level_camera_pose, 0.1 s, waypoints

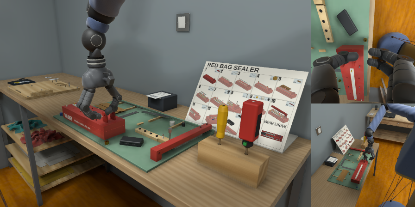R -191 293 782, 3 100 4, -75 4 -66, 23, tips 0 -23 159, 15 22 160, -15 22 160. Camera 406, 0 30 95, 100 0 0
R452573445503600504425504434023t500500500i500500500m500500500

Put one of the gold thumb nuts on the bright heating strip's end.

R454588442503600504424505435023t500500499
